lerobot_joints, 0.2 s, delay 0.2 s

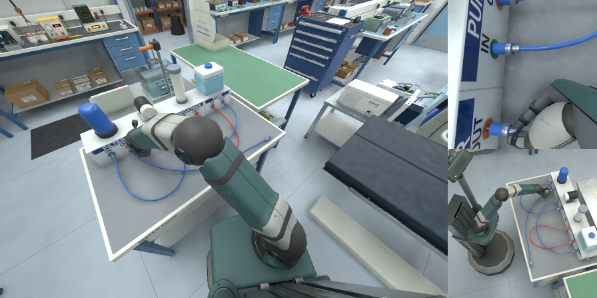R joints -51 40 87 22 146, 502 553 46, 27 87 -42, 20 -47 -86, 0, tips 15 38 124, 16 56 126, 7 44 70. Torso joints 537. Base. Camera 14 165 632, 61 -7 -79, -11 -99 0
{"j1.pos": -50.8, "j2.pos": 39.8, "j3.pos": 86.5, "j4.pos": 21.9, "j5.pos": 145.6, "grip.pos": 0, "thumb_x.pos": 15.5, "thumb_y.pos": 37.7, "thumb_z.pos": 124.2, "index_x.pos": 16.5, "index_y.pos": 56.1, "index_z.pos": 125.9, "middle_x.pos": 6.6, "middle_y.pos": 43.6, "middle_z.pos": 70.2, "t1.pos": 537.0, "forward.pos": 0.0, "left.pos": 0.0, "turn_left.pos": 0.0}

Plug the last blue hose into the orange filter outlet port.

{"j1.pos": -50.7, "j2.pos": 40.9, "j3.pos": 84.4, "j4.pos": 23.0, "j5.pos": 145.5, "grip.pos": 0, "thumb_x.pos": 18.4, "thumb_y.pos": 66.3, "thumb_z.pos": 111.3, "index_x.pos": 21.4, "index_y.pos": 27.3, "index_z.pos": 111.7, "middle_x.pos": 6.6, "middle_y.pos": 43.7, "middle_z.pos": 65.8, "t1.pos": 537.0, "forward.pos": 0.0, "left.pos": 0.0, "turn_left.pos": 0.0}
